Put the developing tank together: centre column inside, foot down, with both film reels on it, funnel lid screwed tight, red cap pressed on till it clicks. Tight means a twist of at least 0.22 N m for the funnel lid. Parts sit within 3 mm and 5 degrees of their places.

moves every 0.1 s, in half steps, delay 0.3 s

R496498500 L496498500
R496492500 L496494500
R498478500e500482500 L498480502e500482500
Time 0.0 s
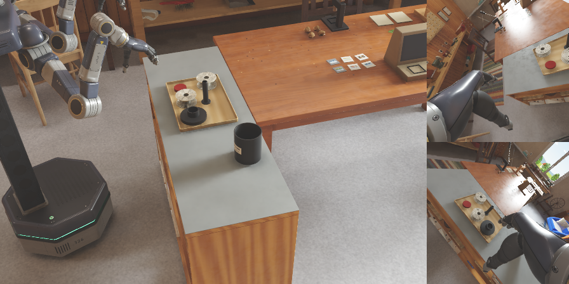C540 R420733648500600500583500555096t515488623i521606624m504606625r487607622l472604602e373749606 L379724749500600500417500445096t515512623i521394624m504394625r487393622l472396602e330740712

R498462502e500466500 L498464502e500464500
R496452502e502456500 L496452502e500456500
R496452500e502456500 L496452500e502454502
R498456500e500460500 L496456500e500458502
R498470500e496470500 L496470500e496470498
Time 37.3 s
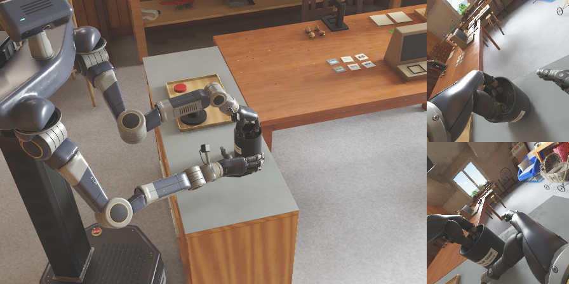C540 R514787580530521593595500469096t515472614i521621614m504622616r487622612l471618592e413767493 L520783599501600501408502462027t514475624i523433626m506434625r490458558l478459552e423739560

L498476502m501498501r500500502
L498452502t500504500i500496500m501494501r500500502
L490434510t500513500i500488500m500487500r500500502l501500502
L478428522500498500500t500521500i500480500m500481500r500500502e508466490
L461456543500490500500t500517500e498480490
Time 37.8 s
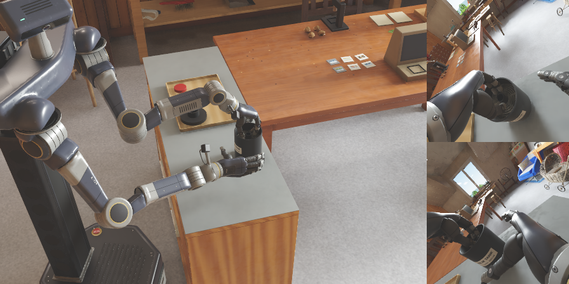C540 R514787580530521593595500469096t515472614i521621614m504622616r487622612l471618592e413767493 L520780599502600501408502461029t515475624i524431626m506430625r490459564l478460557e423738560

L447490561500480500500r500501501l500501501e492502496
L437508575500476502500e490514500
L433512579498476502500e492516502
L433512579500478500500e496516504
Re504498498 L433510579500478500500e500514506
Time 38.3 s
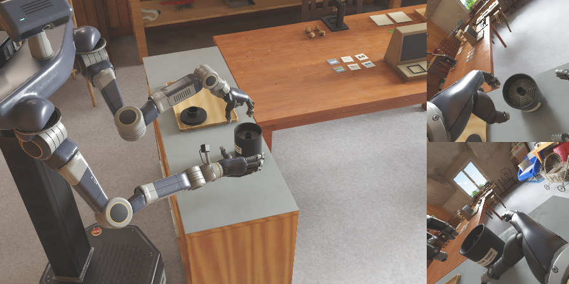C540 R514787580530521593595500469096t515472614i521621614m504622616r487622612l471618592e413767493 L511769610502600501412502452069t515495624i524411626m507411626r490460566l479461559e423733557

L431510579500478502500e504514510
L431512579500478502500e508512512
L433512579500478502500e514510514
L433510581500478502500e520510518
L433510579500478500500e522512522
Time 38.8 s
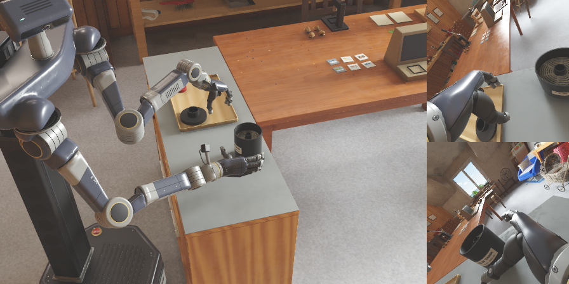C540 R514787580530521593595500469096t515472614i521621614m504622616r487622612l471618592e414767492 L492773632501600500424501435070t515496624i524411626m507411626r490460566l478461559e422738559

L433510577500478500500e524512526
L437514573500476500500e524510528
L445522565500474500500
L457544551500484502500
L467562536
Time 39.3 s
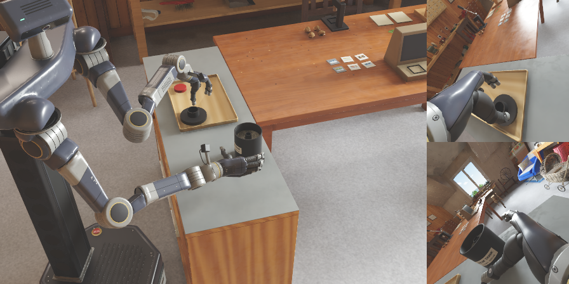C540 R514787580530521593595500469096t515472614i521621614m504622616r487622612l471618592e414766492 L473776655501600500442500419070t515496624i524411626m507411626r490460566l478461559e428741565

L480560520
L492544506
L498522498
hold
hold
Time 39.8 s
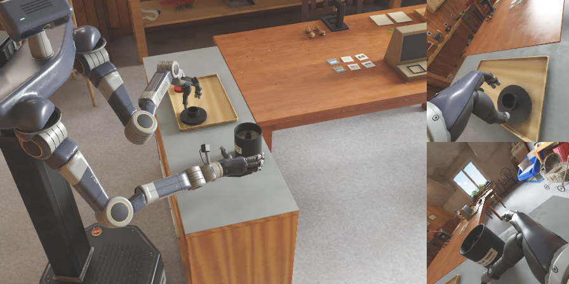C540 R514787580530521593595500469096t515472614i521621614m504622616r487622612l471618592e414766492 L465790664500600500448500415070t515496624i524411626m507411626r490460566l478461559e427749570

hold
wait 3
R504502516 L500512498t500496500i500504500m500504500
R510508534t500504502i500496503m500496503r500496503l501496504 L500526498
R515512548t500505503m500495503r500495504 L500534498t500499500i500499500m499500500
R517514554i500496503m500495503r500495503 L500536500t501491500i499503500m500504499r500500499l501500499e492508498
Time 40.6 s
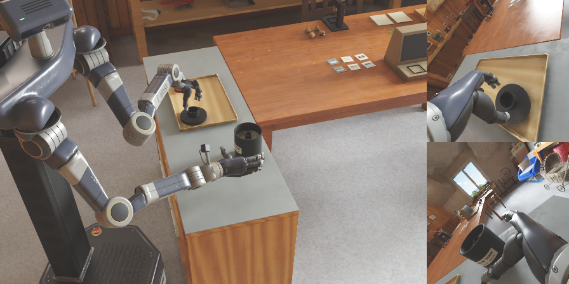C540 R514787580530521593595500469096t515472614i521621614m504622616r487622612l471618592e415766493 L466791664500600500448500415070t515496624i524411626m507411626r490460566l478461559e426750570

R519510556i500499500m500499500 L498532500t500499500i500499500m500501500r500500499l501500500
R517510552t500511504i500494502m500497500 L498524500t500492500i500504500m500505500l500500499
R513508542t500500501i500499501m500500501 Lt500503500i500500499m500499500r500500501l500500501
R506504530t500505502i500497502m500498501 L498502498
R502500516t500493498i500502500m500501501 Lt500504500i500499500
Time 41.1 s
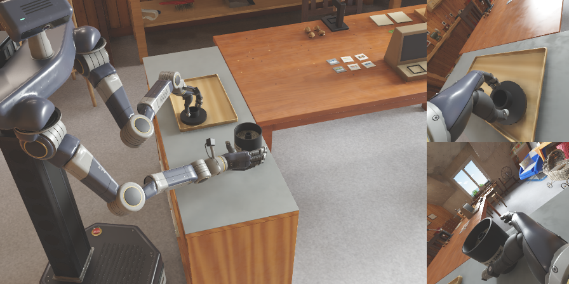C540 R519791594530521593595500470096t515478617i521617617m504617618r488617615l472613596e425760506 L466800663500600500448500415059t515489624i524414626m506415625r490460566l479461559e423752570

Rt500497498
L498498500
Rt500504502i500496503m500496503r500497502l499496503 Lt500496500i500505500m500504500
Rt500511506i500488507m500487506r500489506l500489508 Lt500488500i500512500m500512500
Ri500487507m500487505 Li500512500m500512500
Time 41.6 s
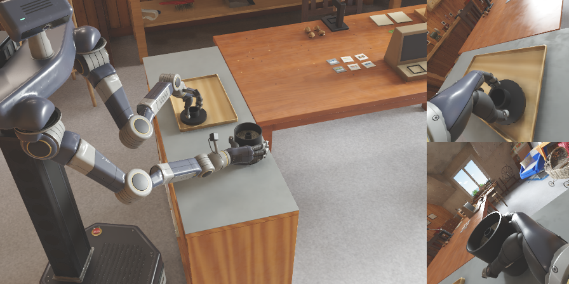C540 R521792600530521593595500470096t515478618i521615618m504616619r488617615l472613596e427758510 L466801663500600500448500415062t515491624i524414625m506415625r490460567l479461560e423753570

Rt500504502i500488504m500487503r500489504l500494504 Lt500490500i500510500m500510500
Rt501507502i500495502m500502499r500496501l500499500 Lt500494499i499502499m500501499r500500499l500500499
Rt501510503i500497501 Lt502479495i499507498m500506497r500500497l501500498
Rt502512503 Lt503466490i498513497m499512495l501500497
Rt501507502i499497501 Li499516497m499514496r500500497
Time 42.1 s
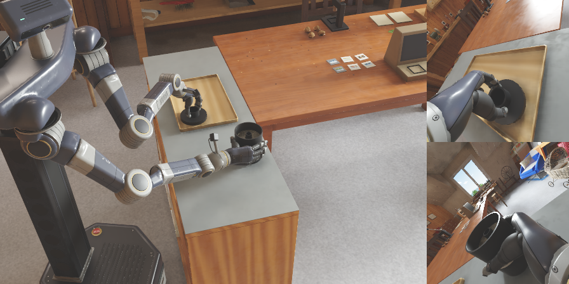C540 R521792600530521593595500469096t514480620i521607624m504602625r488604621l472602604e427758510 L466801663500600500448500415045t515484625i524425626m506425626r490460567l479461560e423753570

Rt501504501i499494502 Lt503466490i498521496m499519495r500500497l501499497
L498494500r500500497
Rt501506502 L498488500r500500497l500500498
L498470498t502465489r500500497l500500498
L498450498
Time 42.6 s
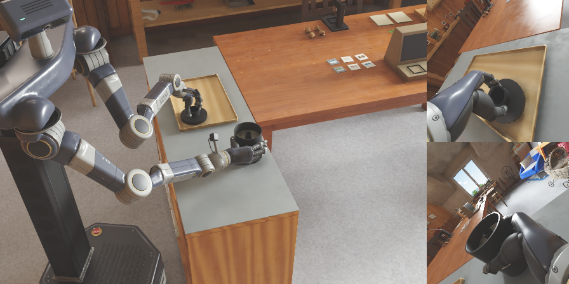C540 R521792600530521593595500469096t515485621i521609623m504608624r488604621l473599605e427758510 L466801663500600500448500415042t516481624i524424625m506425625r490460562l479461556e423753570

L502428496r500499497l500499498
L508412490
L516408478e526448484
L526414466500498500500m500517494r500499499l500499499
L535430455500490500500
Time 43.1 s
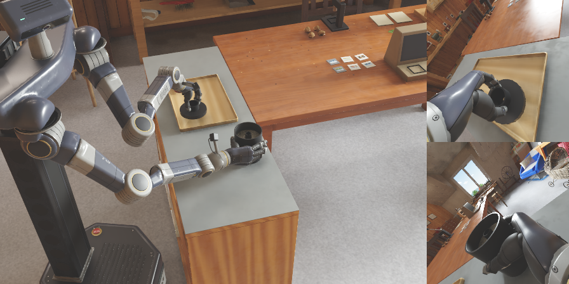C540 R521792600530521593595500469096t515485621i521609623m504608624r488604621l473599605e427758510 L467788663500600500448500415042t515481624i523424626m505425625r490460558l479460553e427747569

L541448447500480500500
L551464439500474500500r499499499l500499499
L557476431500470500500
L561484427500470500500
L561492425500472500500
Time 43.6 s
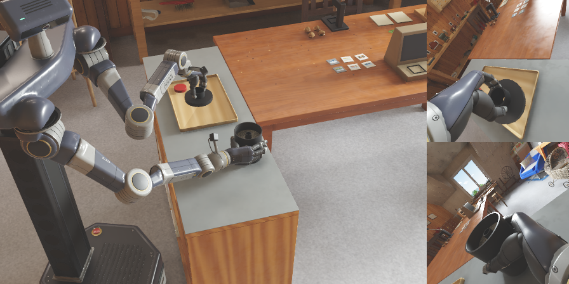C540 R521792600530521593595500469096t515485622i521610622m504608624r488604621l473599605e427758511 L476769651500600500457500410042t515481624i523424626m505425625r490458557l478459551e427735561

L563496423500474498500
L563496423500476498500
L563494425498476500500e526478510
L563494425498474500500e534468514
L561494427498476498500e540466519
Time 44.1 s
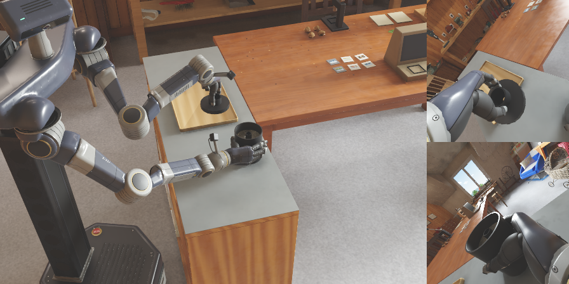C540 R521792600530521593595500469096t515485622i521610622m504608624r488604621l473600605e427758511 L494767631500600501482501402042t515481624i523424626m505425625r489458556l478458551e426733560

L555496433500478498500
L541496449500484500500
L528496466498490500500
Rt500505501i500492502 L512498484498494498500
hold
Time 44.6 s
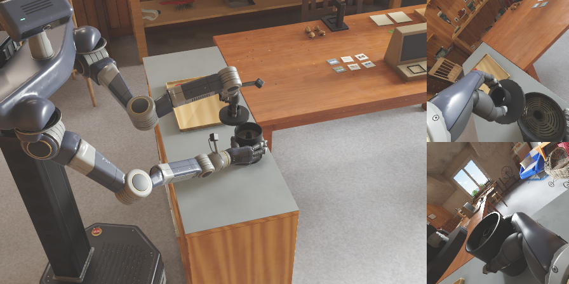C540 R521792600530521593595500469096t515485622i521610622m504608624r488604621l473600605e427758510 L509766613500600501503501400042t515481624i523424626m505425625r489458556l478458551e434727564

L498498500
hold
hold
hold
hold
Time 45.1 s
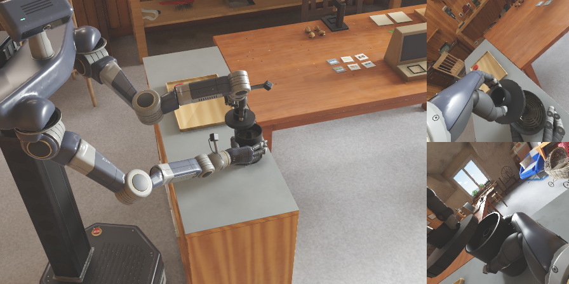C540 R521792600530521593595500469096t515486622i521610623m504608624r488604621l473600604e427758510 L513765608500600500508500400042t515481624i523424626m505425625r489458556l478458551e438724566

L510502482
L524506466
L529508464
L528510468
L516514478
L506518490498500500500
L500518498
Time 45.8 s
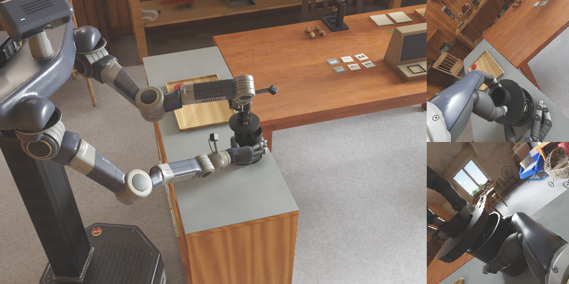C540 R521792600530521593595500469096t515485622i521609623m504608624r488604621l473600604e427758510 L519767602500600500508500400042t515481624i523424626m505425625r489458556l478458551e442722571

L498516500
L496512500
L496512500
hold
L498502500
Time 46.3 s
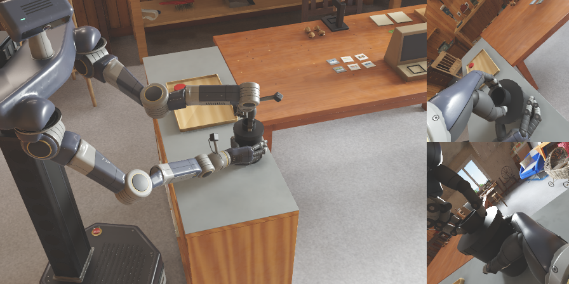C540 R521792600530521593595500469096t515485622i521609623m504608624r488604621l473601604e427758510 L521772600500600500509500400042t515481624i523424626m505425625r489458556l478458551e443723573

hold
hold
L498502498500526500500t502468490i499518496m501515495r500499499e478508476
L498502498500556500500t502470491i499517496m501514496
R496498500 L498502498500582500500t502471492
Rt501504501i499492502 L498502498500598500500t502472492i498516496m500514496e433528449
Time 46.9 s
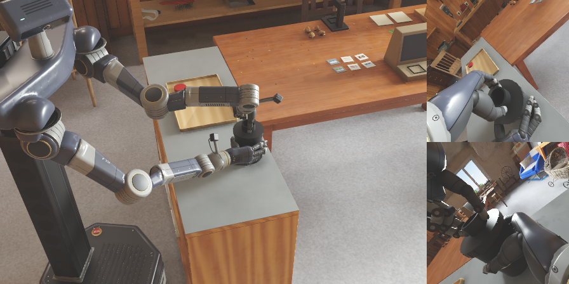C540 R521792600530521593595500469096t515486622i521609623m504608624r488604621l473601604e427758510 L521773600500600500506500400042t514481624i523424625m505425625r489458556l478458551e441724570

L498502498500598498500t503472493i498515497m500513496
L498502500500590498500t503473493
L498502500502586498500t504473493i498514497
L498502500502584498500e498514504
L498502500500582500500e510542526
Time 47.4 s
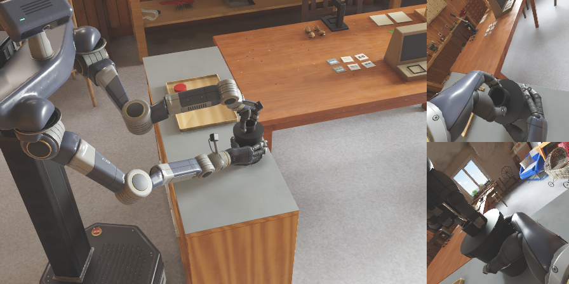C540 R521792599530521593595500469096t515485622i521609623m504608624r488604621l473601604e427758510 L521773600500600499439499421042t513482624i524425625m507425625r490457556l478458551e428730559

L498502500500586500500
L498502500500592498500
L498502498500598498500
L498502498500602500500t503473493m499512497
L498502500498606500500e571486573
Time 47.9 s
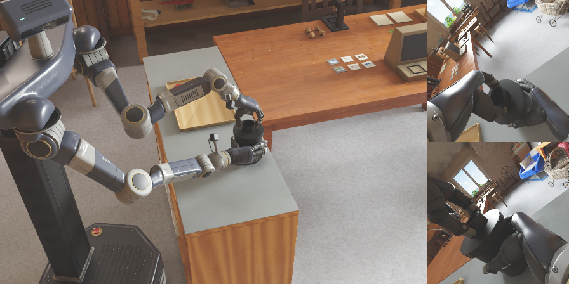C540 R521792599530521593595500469096t515485621i521609623m504608624r488604621l473601604e427758510 L521773600500600500400500497042t514482624i523425625m507425625r490457556l478458551e430734564

L498500500498608500500
L498500498498608500500
L498500498498608500500e559472597
L496500500498596500500
L496500500498576500500
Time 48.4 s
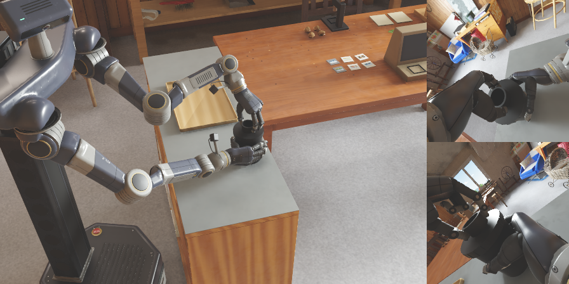C540 R521792599530521593595500469096t515485621i521609623m504608624r488604621l473601604e427758510 L521773600500600501433500574042t515483624i523425625m506426625r490457556l478458551e444732578

L496500500498548500500
L496500500500520498500
hold
L496500498500500500500
R496498500500500500500
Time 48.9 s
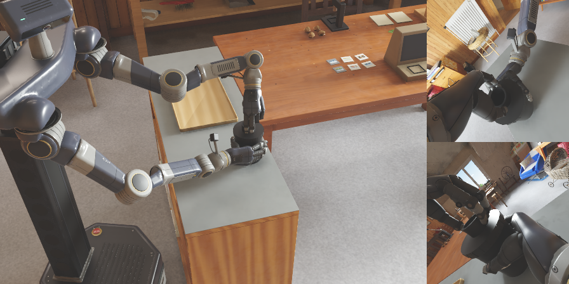C540 R521792600530521593595500469096t515485621i521609623m504608624r488604621l473601604e427758510 L521774600500600500505500600042t516483624i523425625m506426625r490457556l478458551e456726600

Lt501473493m501511497
Lt500474494i499513498m501510497
Lt500488498i500506499m500505499
Lt501500500i499500500m499500500
Lt501502500i500498500m499499500
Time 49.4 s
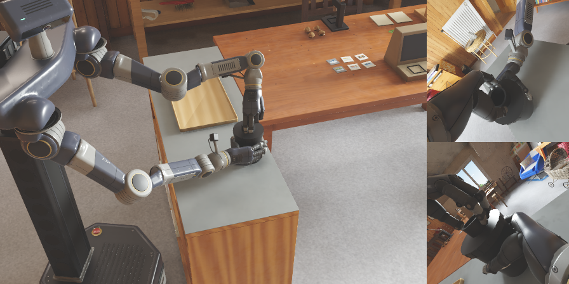C540 R521792600530521593595500469096t515485621i521609623m504608624r488604621l473601604e427758510 L521774600500600500507500600042t515483624i523425625m506426625r490457556l478458551e456725600

Lt501502500i500497500m500497500
Lt500503500i500496500m500496500
Lt500506500i500494500m500493500r500502502l500501502
Lt500505500i500496500m500495500r500501503l500501503
Lt500502500r500502507l501502506
Ll501501503
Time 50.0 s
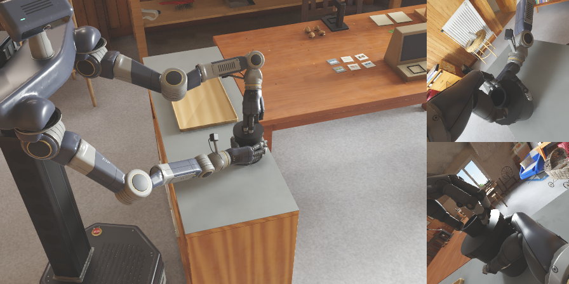C540 R521792600530521593595500469096t515485621i521609623m504608624r488604621l473601604e427758510 L521774600500600500507500600051t515487624i523421625m506422625r490457556l478458551e456726600

Lt500499500r500501503
Rt499505501i500493502 L498498500500482500500r500500502l500500502
L498498500500456500500r500500502
L496500498500432500500e471522432
L496498498500410500500r500500502l500500502
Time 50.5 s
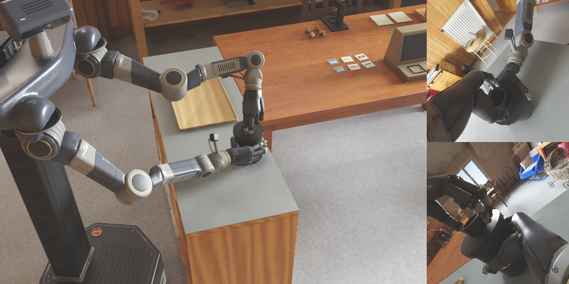C540 R521792600530521593595500469096t515485621i521609623m504608624r488604621l473601604e427758510 L521774600500600500505500600057t515490624i523418625m506418625r490460562l478460556e455726598

Rt499506501i499492502 L496498498500398500500r500500502
Rt499507502i499491503m500499500 L498498500500396500500e441520415
Rt499508502i499490503 L498500500500396500500l501501501
Rt500510502 L498500500502394500500e433514429
Rt500512503m500499500 L498498500502398500500
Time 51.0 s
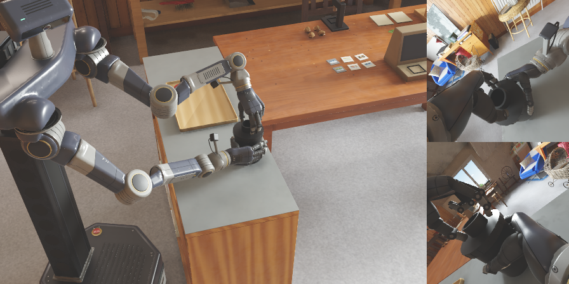C540 R521792600530521593595500469096t515486621i521609623m504608624r488604621l473601604e427759510 L521774600500600499434500575057t515490624i523418625m506418625r490460566l478460559e443733576

Rt500513503i500490503 L498498498502404500500e449498453
L500498500502410500500e461488463
Rt500515503i499488503m500498500 L500496498502414500500
Rt500516503 L500498498502416500500
Rt500518503i499487503 L500498498502416500500
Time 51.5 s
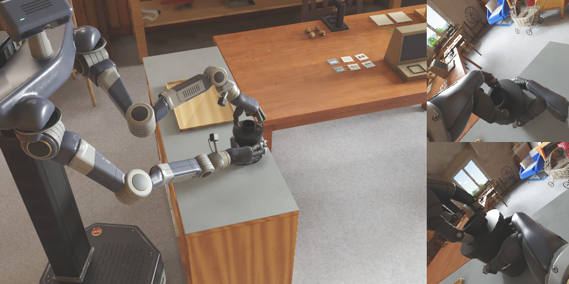C540 R521792600530521593595500469096t515486621i521608623m504607624r488604621l473601604e427758510 L520774600500600499401500488057t515490624i523418625m506418625r490460566l479461560e427734561

L500498500500414500500
Rt500520504i499486504m500499501 L500498500500408500500
L500500500500400502500
Rt500522504i499484504m500498501 L500498502500404500500e575456549
L498498502500420500500
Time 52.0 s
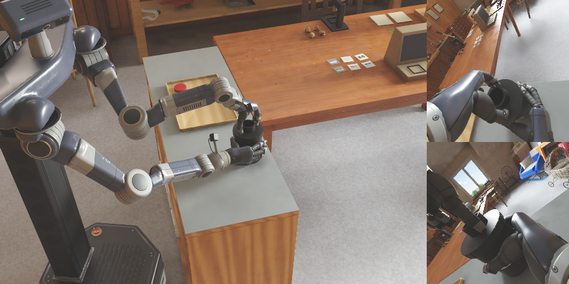C540 R521792600530521593595500469096t515486622i521608623m504605624r488604621l473601604e427758510 L520774600500600499441499420057t515490624i523418625m506418625r490460566l479461560e429734562

Rt500525504i499484504m500498500 L498496500500444500500
Rt500526504i499483504 L498496502500474500500
Rt500527504
Rt500528504i499482504m500499500
Rt500530504i499481504m500498500 Lt500492500i501507500m501507500
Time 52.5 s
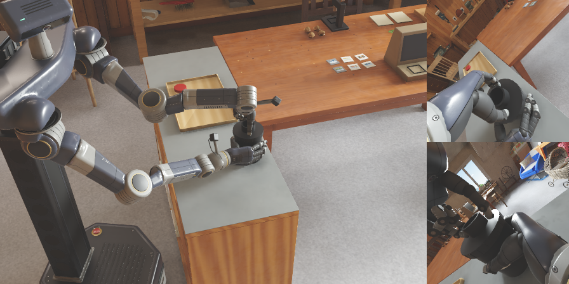C540 R521792600530521593595500469096t515486622i521608623m504602625r488604621l473601604e427759510 L521774600500600501508501400057t515490624i523418625m506418625r490460566l479461560e443725573

Lt500488500i501512500m501512500
Rt501532503i499480504 Lt500492500i500507500m500508500
Li499500500m500500499r500500499l500500499
Rt500532503i499478505m500497501 Lt501487498i499503499m499503498r500500497l500500498
Rt500526503i499480505m500497501 L496500498500498500500t501478495i499509498m499509497l501500497
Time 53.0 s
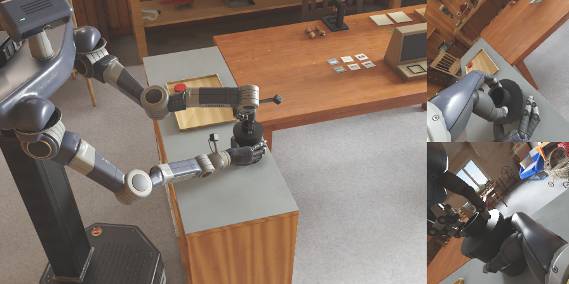C540 R521792599530521593595500469096t515487622i521609623m504602624r488604621l473601604e427758510 L521774600500600500508500400045t515483625i524424626m507423626r490460566l479461560e443725573

Rt500522503i499481505m500498501 L496500500500510500500t501478495i499511498m499511497r500500497
Rt500521503i499482505m500498500 L496498502500534500500t501476494i498515497m500515496r500500497l501499497
Rt499522503i499480505m500497500 L496500500500560500500e449532455
Rt499525503i499479505m500496500 L496500500500582500500m500514497r500500497l500500498
Ri499479505 L496500500500592500500t499476494r500499497l500500498
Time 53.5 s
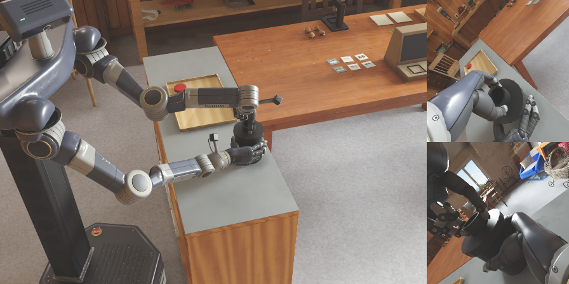C540 R521792600530521593595500470096t515488623i521611622m504604625r488604621l473601604e427759510 L521774600500600500497500400042t517481624i524423625m506423625r490460562l479461556e440727570

Rt499524502i499479505 L496500500502594498500e450520467
Rt499522502i499479505 L496500500502592498500r500499497l500499498
L496500502502590498500e482526498
Rt499520502i499479505 L496500502500590498500e498558528
Rt499519502i499479505 L496500500500594500500t499476494r500499499l500499499e515554542
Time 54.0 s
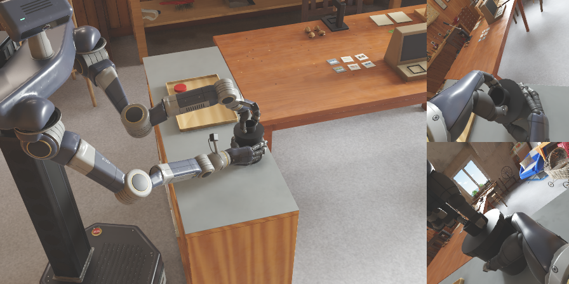C540 R521792600530521593595500469096t515489623i521611622m504604624r488604621l473601604e427758510 L521774600500600499425499434042t516481624i524424625m506423625r490459558l479460553e426733560

Ri499479505 L496500500500598500500
Ri499479505 L496500500500600498500
Rt498519502i499479505 L498500500500600498500r499499499
L498500500500600500500e563482559
L498498500498600500500
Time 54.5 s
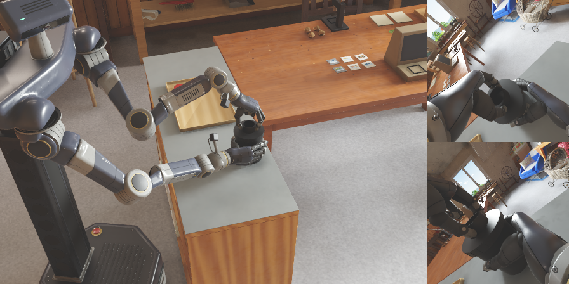C540 R521792600530521593595500469096t515489623i521611622m504604624r488604621l473601604e427759510 L521774600499600500400499507042t515481624i523424625m506423625r490458557l478459551e429742567

L498500500498598500500e563468571
L498500500498594500500
L496498500498580500500e547466567
L496498500500566500500
Rt498517502i499478505m501496501 L496498498500554500500
